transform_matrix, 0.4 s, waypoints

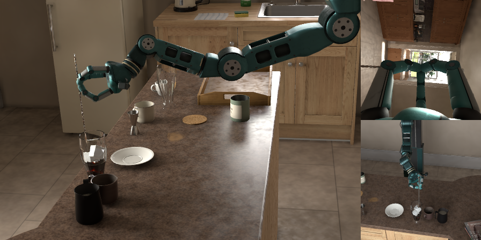R 833 247 357, 88 47 -7, 27 -38 88, 1, tips 0 -8 137, 7 4 137, -10 6 137. Camera 191 1840 902, 19 -91 -37, -98 -19 -5
matrix: -0.393 0.273 0.878 0.833 0.793 -0.382 0.474 0.247 0.465 0.883 -0.066 0.357; gripper: 0.001; thumb: 0.000 -0.008 0.137; index: 0.007 0.004 0.137; middle: -0.010 0.006 0.137

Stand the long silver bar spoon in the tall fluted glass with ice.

matrix: -0.377 0.256 0.890 0.833 0.796 -0.401 0.453 0.248 0.473 0.880 -0.053 0.316; gripper: 0.000; thumb: 0.000 -0.004 0.134; index: 0.002 0.002 0.133; middle: -0.004 0.003 0.134
